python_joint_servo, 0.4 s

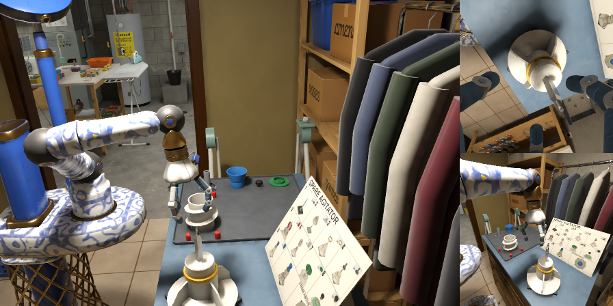R joints -88 -57 -80 95 -65 91 60, 432 -303 271, 10 -13 -99, 59 -79 17, 84, tips 0 -56 147, 41 24 146, -41 24 147. Torso joints 578. Base. Camera 535 -1167 803, 2 92 -39, 100 -4 -4
arm.servo_j([-1.530, -0.999, -1.393, 1.660, -1.127, 1.584, 1.053])
arm.gripper.move(0.084)
arm.move_thumb(0.000, -0.056, 0.147)
arm.move_index(0.041, 0.024, 0.146)
arm.move_middle(-0.041, 0.024, 0.147)
torso.move(0.578)
base.move(0.000, 0.000, 0.000)

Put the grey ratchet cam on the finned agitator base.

arm.servo_j([-1.569, -0.934, -1.320, 1.819, -0.979, 1.591, 1.262])
arm.gripper.move(0.062)
arm.move_thumb(0.000, -0.039, 0.147)
arm.move_index(0.032, 0.018, 0.147)
arm.move_middle(-0.033, 0.018, 0.147)
